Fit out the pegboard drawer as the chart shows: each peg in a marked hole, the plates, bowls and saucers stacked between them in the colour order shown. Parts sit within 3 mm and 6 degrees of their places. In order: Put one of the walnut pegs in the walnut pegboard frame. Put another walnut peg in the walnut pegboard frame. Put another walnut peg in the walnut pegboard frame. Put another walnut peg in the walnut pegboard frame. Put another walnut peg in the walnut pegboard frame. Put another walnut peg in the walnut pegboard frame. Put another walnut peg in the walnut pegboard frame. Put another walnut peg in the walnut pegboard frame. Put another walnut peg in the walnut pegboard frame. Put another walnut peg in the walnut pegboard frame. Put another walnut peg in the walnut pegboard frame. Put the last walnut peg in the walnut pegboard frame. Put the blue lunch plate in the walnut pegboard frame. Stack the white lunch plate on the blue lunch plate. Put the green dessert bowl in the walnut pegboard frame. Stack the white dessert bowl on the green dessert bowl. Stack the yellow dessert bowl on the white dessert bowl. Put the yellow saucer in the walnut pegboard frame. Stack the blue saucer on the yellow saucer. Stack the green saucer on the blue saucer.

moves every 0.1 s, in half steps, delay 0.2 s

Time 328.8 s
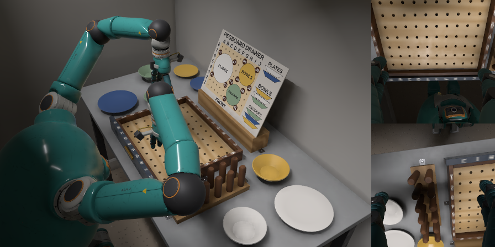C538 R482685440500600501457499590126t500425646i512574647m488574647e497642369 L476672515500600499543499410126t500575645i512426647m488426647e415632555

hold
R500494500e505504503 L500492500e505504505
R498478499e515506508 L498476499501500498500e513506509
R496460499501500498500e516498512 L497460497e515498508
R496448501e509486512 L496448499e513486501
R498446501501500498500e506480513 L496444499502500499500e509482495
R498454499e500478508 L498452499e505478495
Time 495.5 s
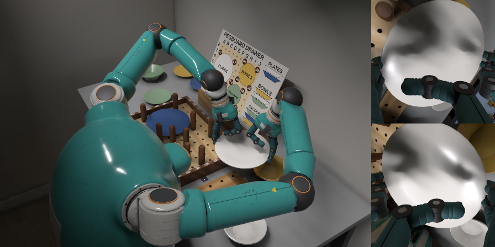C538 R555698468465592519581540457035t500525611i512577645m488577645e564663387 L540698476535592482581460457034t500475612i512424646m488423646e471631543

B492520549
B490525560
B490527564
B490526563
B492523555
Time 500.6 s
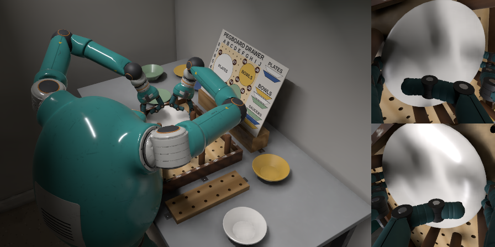C538 R486721548461592492591539511035t500525611i512577645m488577645e537675485 L468722546539592503591461514034t500475612i512424646m488423646e377645562

Lt500500502
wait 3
Lm500509503
R500500500500500500500 L500500500500500500500
hold
hold
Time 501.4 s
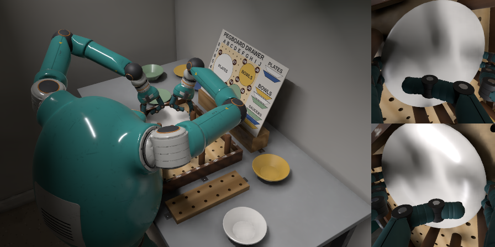C538 R486722548461592492591539511035t500525611i512576645m488577645e537675485 L468722546539592503591461513034t500475614i512424646m488423645e377645562

Rt500500501m500494502
Rm500493502 Li500507503
hold
R498498501 L502498499m501508503
R502498499 L498498499i499508503m501508503
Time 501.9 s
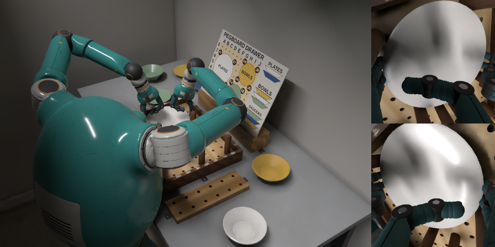C538 R486722548462592493592539511032t500525612i512574646m488574646e537675485 L468722546538592503591462513033t500475614i512426647m488425646e377645562

R502498499 L496498499i499507503m501508503
R504498501 L496500499i499506502m501506502
R504498501 L495500497i499504501m501505502
R506498500 L491500498i498503501m502504501
R511500501 L487500497i498502500m502504501
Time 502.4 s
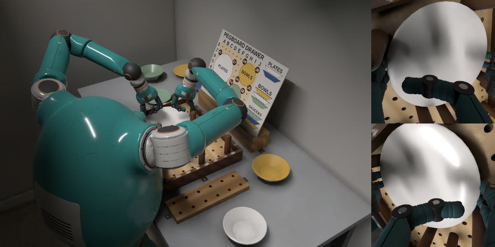C538 R488722548461592492591539511029t500525612i512571647m488570647e538675485 L467722546538592503591462513029t500475614i512430649m488429648e376645562

R511496501 L487496497i500503501
R506490500 L491488498t500500499
R502478501 L496474501t500501499
R501474502t500500499 L500472500t500502500
Rt500498500 Lt500501500
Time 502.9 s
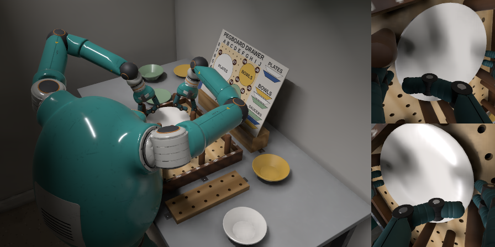C538 R490720548461592492591539511026t500525612i512567648m488568648e538674484 L464720545539592503591461513025t500475613i512434650m488433649e373644562

Rt500498501 Lt500501499
Rt500498500 Lt500501500
R500494500 L500496500
R500486500t500500499 L500486500t500501500
R500472500t500500498 L500472500t500501499
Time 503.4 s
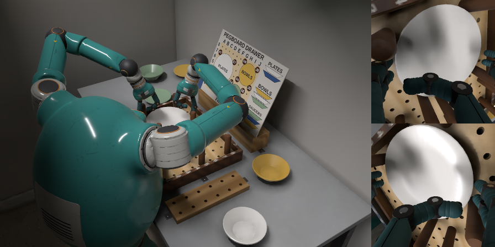C538 R490718549461592492591539511028t500523612i512567648m488568648e538673485 L464717545539592503591461513027t500477612i512434650m488433649e372642561

R500454500 L500456500t500500499
R502444499t500501498 L499446502t500500498
R505444497501500498500t500501497 L497448503t500499498
R513456486501500496500t500501499 L486460508501500502500
R528468472500500494500t500501501 L468470519500500506500t500499498
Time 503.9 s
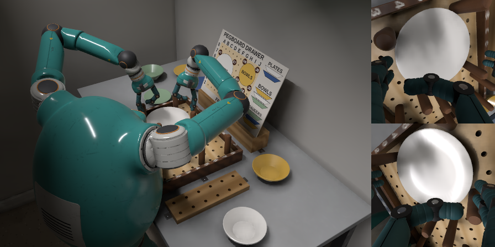C538 R490707548461592493591539511027t500523610i512567648m488568648e539668485 L464707545539592503591461513027t500478611i512434650m488433649e370638560

R546482457501500489500 L446480531498500509500t500499498
R563490440503500487500t500500499 L426488542498500509500t500499498e434490476
R572496429503500487500 L413496548498500509500t500500498e426492470
R579500425502500485500 L409498553501502510500t500501500
R579502425502500485500t500499499 L407502554499502511500
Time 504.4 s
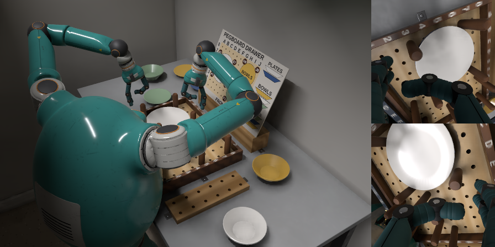C538 R501701537470595495595531511026t500524609i512567648m488568648e547663477 L450701553534594503593466514026t500476608i512434650m488433649e359634556

R579502425502500485500 L407502554499500511500t500501500
R579504423500500485500 L407504554499500511500t500501499
R579502423500500485500t500499499 L407502554499500513500
R577502425502500485500 L407504554499500513500t500500498
R576502428502500485500t500500498 L407502554501500510500t500499498
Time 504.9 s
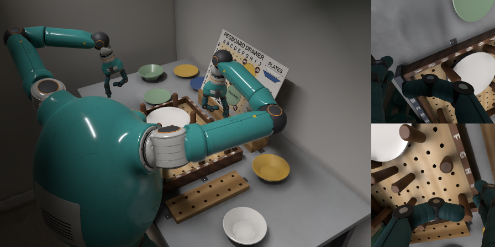C538 R523701516484599497598516512027t500523607i512567648m488568648e562660455 L425702567525597501596475513027t500478607i512434650m488433649e341634547

R567504434501500487500 L407504554499500511500
R559504443501500489500t500501500 L407502554499500513500
R549502452502500491500t500501502 L407504554499502513500
R540502462500500492500t500501503 L407504554501502510500t500500501
R528502474500500494500 L407504554501500510500t500500502
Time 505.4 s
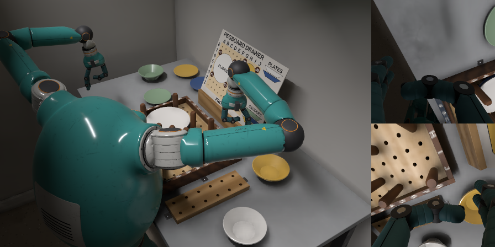C538 R541702498496600500599504512027t500523606i512567648m488568648e568656432 L400702582515599501598485513026t500477605i512434650m488433649e331635539

R518500483t500501502 L407502554499500511500t500500501e495498491
R510500489499500498500t500501502 L409502553499500511500t500500499e499496496
Rt500500501 L415502552501500510500t500501499
R502500499t500499499 L421504546501500510500
Rt500498500 L430502540501500510500t500501499
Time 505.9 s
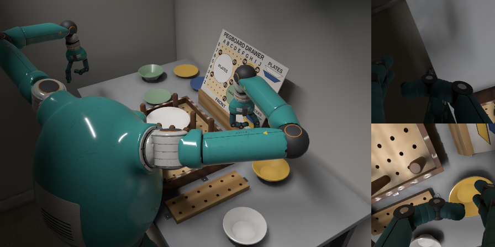C538 R547702493500600500599500512026t500525610i512567648m488568648e568653423 L374703597507600500599493512026t500477606i512434650m488433649e328635536

Rt500499500 L443502534500500508500
Rt500499499 L455502526t500500499
Rt500500498 L468500519501500504500
L480500511501500504500t500499500
Rt500501498 L489500507t500499501
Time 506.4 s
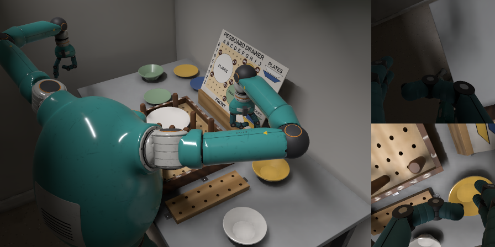C538 R547702493500600500599500512027t500523609i512567648m488568648e568653423 L358704606501600500599499512027t500478604i512434650m488433649e329637538

Rt500501499 Lt500499502
Rt500501500 Lt500499503
Rt500500502 L500500500
Rt500500502 Lt500500499
Rt500500499 Lt500501499 B500501498
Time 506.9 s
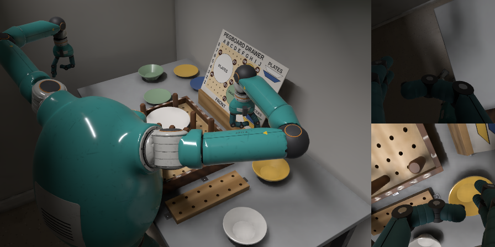C538 R547702493500600500599500512026t500524607i512567648m488568648e568653423 L356704607499600500599501512026t500476607i512434650m488433649e329637538

Rt500500499 B500504491
Lt500500499 B501510481
B502516471
R497500503t500500499 Lt500499500 B503521461
Rt500499499 Lt500500501 B503525452
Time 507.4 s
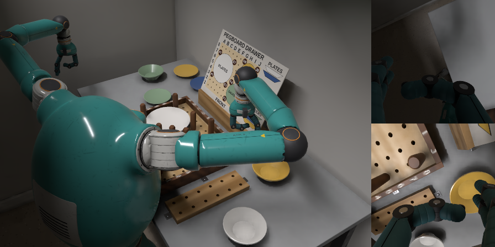C538 R547702490500600500600500508026t500524607i512567648m488568648e566653420 L360703611499600500600501508026t500477606i512434650m488433649e330637542

Rt500498500 Lt500501499 B504528444
Rt500499500 Lt500502500 B505531439
Rt500499499 B505534434
Rt500500498 Lt500501499 B505536431
Lt500500498 B506536429
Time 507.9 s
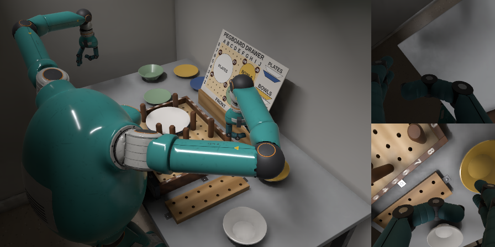C538 R541702476500600500599500488028t500523607i512567648m488568648e548653405 L383704632499600500599501488027t500477605i512434650m488433649e339637568

Rt500501499 B506536430
Rt500501501 B505535432
Rt500501503 Lt500499501 B505533436
Lt500499503 B505530441
Lt500499504 B504527448
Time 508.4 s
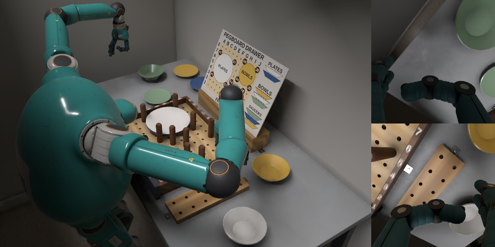C538 R531702460500600500593500463027t500523605i512567648m488568648e519653390 L418704652499600500593501463027t500478603i512434650m488433649e359637601

Rt500501501 Lt500499504 B503523455
Rt500501502 Lt500499503 B502518464
Lt500500499 B501513474
Rt500499499 Lt500500499 B501508485
Rt500498500
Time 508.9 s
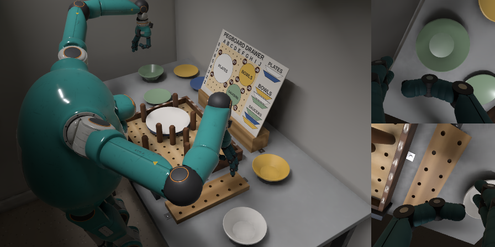C538 R522702452500600500585500447026t500524609i512567648m488568648e496653384 L444704660499600500585501448025t500476609i512434650m488433649e379637621

Lt500500499
Rt500499499
Rt500500498
Lt500501500
Rt500501499 Lt500502500
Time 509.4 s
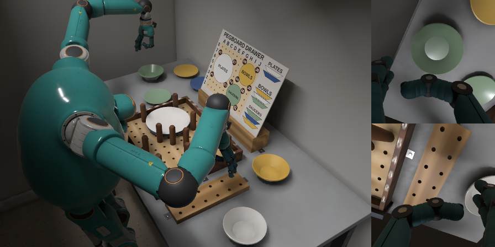C538 R521702451500600500584500446027t500523608i512567648m488568648e493653383 L446704660499600501584501446026t500476606i512434650m488433649e382637624

Rt500501500
Rt500501502 Lt500501499
Rt500501503 Lt500500498
hold
Rt500500499 Lt500501500i500499499
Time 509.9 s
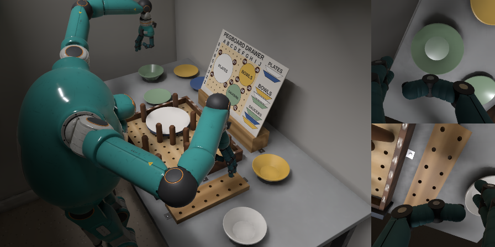C538 R521702451500600500584500446026t500524608i512567648m488568648e493653383 L446704660499600501584501446027t500478606i512434650m488433649e382637624

Rt500499499 Lt500515521i500492497m500493498
Lt500556541i500479490m500480491
Rt500499499 Lt500597532i500472485m500471484
Rt500500498 Lt500607504i500474484m500473484
Rt500499499 Lt500573487i500480486m500481487
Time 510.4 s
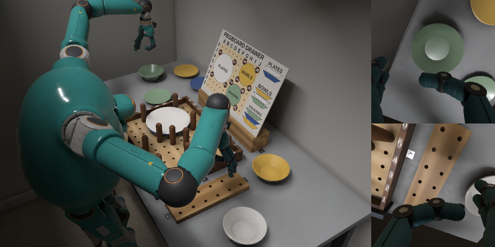C538 R521702451500600500584500446027t500524608i512567648m488568648e493653383 L446704660499600500584501446066t500505636i512422645m488422645e381637624

Lt500540480m500490492
hold
Rt500499499
L500502500t500496504i500506504m500506504
Rt500500498 L501512498t500489510i500513508m500513509
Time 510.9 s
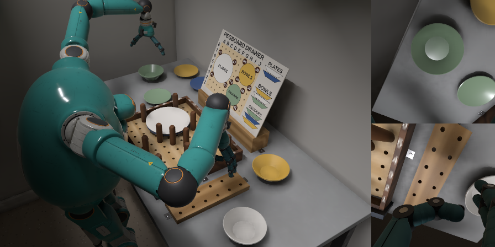C538 R521702451500600500584500446028t500523607i512567648m488568648e493653383 L446704660499600500584501446126t500600627i512398629m488398629e381637624

L503524495t500488510m500513509
Rt500501500 L503542495t500493505i500511507m500511507
Rt500501502 L501554496500502500500t500497502i500498499m500499499
Rt500501503 L499554498t500492505i500503501m500500499
L500544500t500496503i500504503m500503502
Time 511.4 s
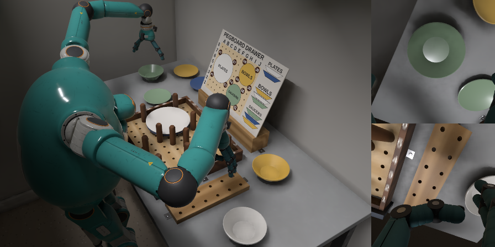C538 R521702451500600500584500446027t500523606i512567648m488568648e493653383 L447711660499600500584501446126t500590636i512411637m488412638e382638624

L500530500t500498501i500506503m500507504
Rt500501501 L500516500i500500501m500502501
Rt500501501 L500506500t500501500i500501501m500501501
L500502500
Rt500499499 Li500502501m500501501
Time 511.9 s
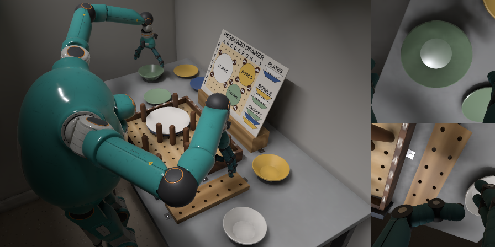C538 R521702451500600500584500446026t500524608i512567648m488568648e493653383 L447719659499600500584501446126t500586638i512413639m488415639e384640625

Rt500498500
L502502499
Rt500499499 L505506497
Rt500500498 L507516496
L506530498
Rt500501499 L502540499
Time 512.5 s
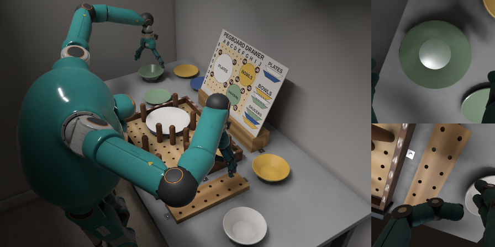C538 R521702451500600500584500446028t500523608i512567648m488568648e493653383 L447720659499600501584501446126t500586639i512415640m488415640e384641625

Rt500501501 L502542499
Rt500501502 L500538500
Rt500501503 L500532500
L500524500
Rt500500499 L500514500
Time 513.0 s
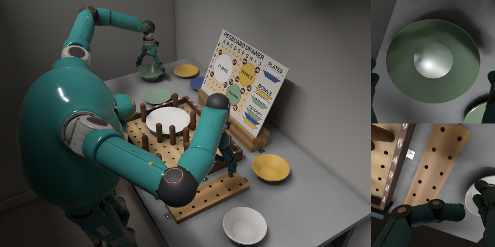C538 R521702451500600500584500446026t500524608i512567648m488568648e493653383 L448730659499600500584501446126t500586639i512415640m488415640e387644626

Rt500499499 L500508500
hold
Rt500499499
Rt500499499
Rt500499500
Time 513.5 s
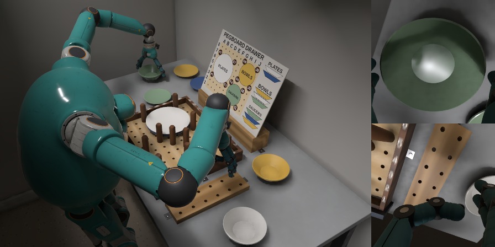C538 R521702451500600500584500446027t500523608i512567648m488568648e493653383 L448733659499600501584501446126t500586639i512415640m488415640e388645626

Rt500499499 Lt500492505i500506504m500507504
Lt500486507i500512507m500513507
Lt500486506i500512506
Rt500500498 Lt500489503i500512504m500511504
Rt500501498 Lt500499500i500502501m500500499
Rt500501500 Lt500502499m500501500
Rt500501502 Lt500498501i500503501m500502501
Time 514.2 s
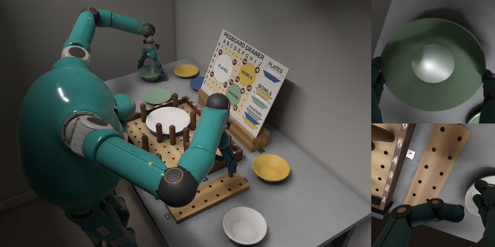C538 R521702451500600500584500446028t500523606i512567648m488568648e493653383 L448733659499600501584501446126t500575644i512425645m488426646e388645626

Rt500501503 Li500504502
Lt500491504i500510503m500509503
Rt500501502 L498500501t500491504i500510503m500509503
Lt500491504
Rt500500499 Li500508502
L500500500i500507502m500507502
L500496500
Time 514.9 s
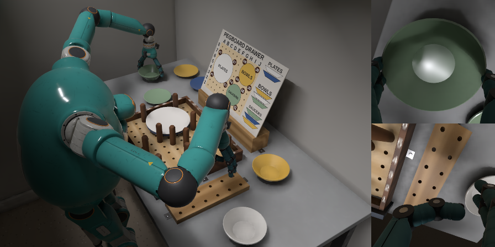C538 R521702451500600500584500446026t500525609i512567648m488568648e493653383 L448733659500600501584501446126t500576645i512426646m488427646e388645626

Rt500499499 L500490500
Rt500499500 L500482500
Rt500498500 L502472499
L503460495
Rt500499499 L508454490
Rt500500498 L516452481500502500500
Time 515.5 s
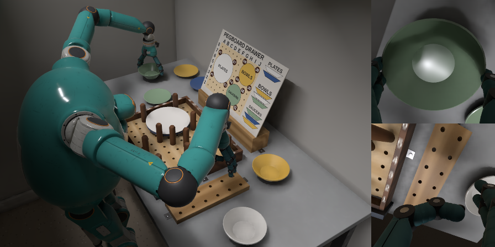C538 R521702451500600500584500446027t500523607i512567648m488568648e493653383 L448730659499600501584501446126t500576645i512426646m488427646e387644626

L523454471
Rt500501498 L534454456
Rt500501500 L543458445500502500500e518484497
Rt500501502 L553462434
Rt500501503 L557468429500502500500
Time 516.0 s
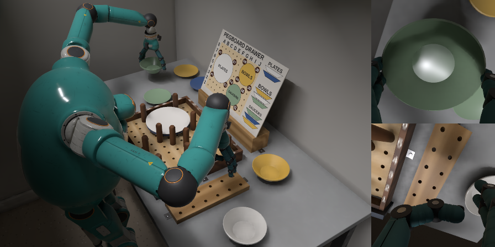C538 R521702451500600500584500446028t500523605i512567648m488568648e493653383 L453718653500600501584501445126t500576645i512426646m488427646e386641625

L562474421
L565476418500504500500
Rt500501501 L565482416
L565484416e558492491
Rt500500498 L564486415498502501500
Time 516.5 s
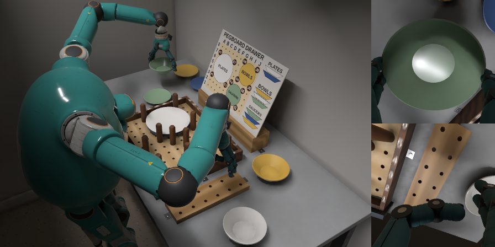C538 R521702451500600500584500446026t500524608i512567648m488568648e493653383 L468710633499600501582501443126t500576645i512426646m488427646e395638624

Rt500499499 L562486413498504499500
L557486412
Rt500499499 L555486411500502500500
Rt500500499 L552486407500504500500
Rt500500499 L551486405e566490470
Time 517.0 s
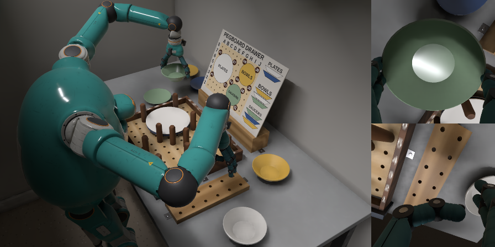C538 R521702451500600500584500446027t500524608i512567648m488568648e493653383 L485706610500600500581500441126t500576645i512426646m488427646e412637621

Rt500499499 L547486405e567486463
L543486404500502500500
L540484402499504498500
Rt500500498 L537488399
Rt500501499 L535486398500502500500
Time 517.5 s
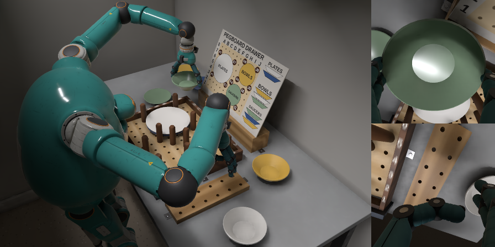C538 R521702451500600500584500446028t500523606i512567648m488568648e493653383 L498702584499600501579501439126t500576645i512426646m488427646e430635613

Rt500501500 L531486399500502500500
Rt500501502 L527486400499504498500
Rt500501503 L524486396e552488438
L522488397500502500500e550488433
Rt500500502 L522490395500502500500e549492429
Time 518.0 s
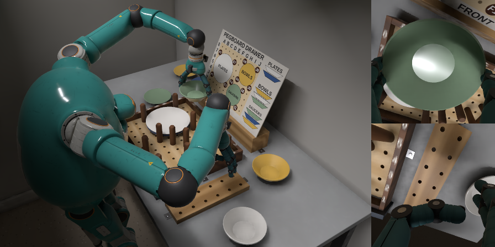C538 R521702451500600500584500446027t500524605i512567648m488568648e493653383 L507699557499600501578501437126t500576645i512426646m488427646e446634599

Rt500500502 L522494395499504498500e547498427
L522498397e544502424
Rt500500499 L520502404e539504421
Rt500499499 L517510409500502500500e534508425
L516518419
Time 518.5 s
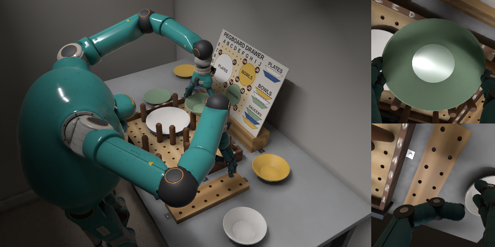C538 R521702451500600500584500446026t500524609i512567648m488568648e493654383 L513697528500600501576501435126t500576645i512426646m488427646e459633580

Rt500499499 L513526434498502501500
Rt500500498 L510528454498502499500
L506534467499502498500
L503538481
Rt500500501 L503532489
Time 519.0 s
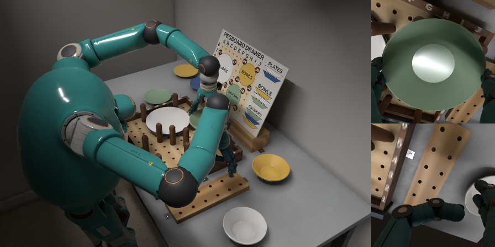C538 R521702451500600500584500446027t500523607i512567648m488568648e493653383 L517703509499600500575501434126t500576645i512426646m488427646e466637563

Rt500501502 L501522496
Rt500501503 L500512500
hold
Rt500500499 L500500500
Rt500499499
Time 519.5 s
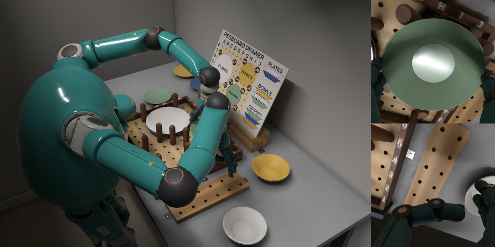C538 R521702451500600500584500446026t500524608i512567648m488568648e493654383 L517711506500600501575501434126t500576645i512426646m488427646e468641560

hold
Rt500500499 L498500501
L496502499
Rt500499499 L493506498
L496516499
L498528501
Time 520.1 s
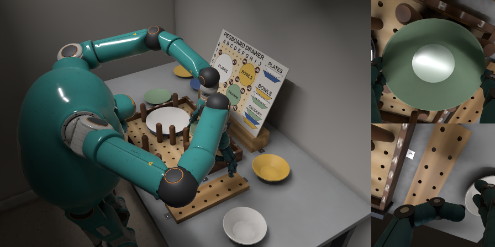C538 R521702451500600500584500446027t500524607i512567648m488568648e493654383 L517711506500600501575501434126t500576645i512426646m488427646e468641560

Rt500499499 L500536500
Rt500500498 L499536498
L499532498
Rt500501499 L500528500
Rt500501501 L501526502
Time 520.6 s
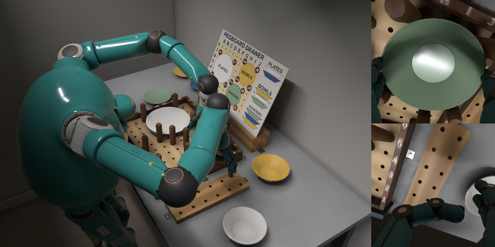C538 R521702451500600500584500446028t500522606i512567648m488568648e493654383 L517719505500600501575501434126t500576645i512426646m488427646e469645560

Rt500501503 L500520500
L500516500
Rt500501502 L500512500
Rt500501502 L498508501
Rt500500502
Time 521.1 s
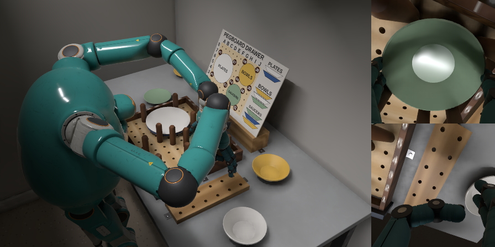C538 R521702451500600500584500446027t500524607i512567648m488568648e493654383 L517725505500600501575501434126t500576645i512426646m488427646e469649560

L500500500
Rt500499499
Rt500499499
hold
Rt500498502i500501500m500501500
Rt500483521i500508497m500507497
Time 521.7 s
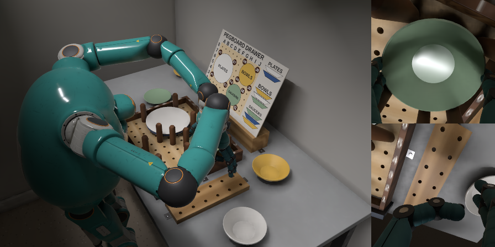C538 R521702451500600500584500446027t500523608i512567648m488568648e493654383 L516726505500600501575501434126t500576645i512426645m488427646e469650560

Rt500439539i500520491m500520491
Rt500398526i500529484m500529484
Rt500397501i500528483m500528483
Rt500427482
Rt500464481i500509493
Rt500485489
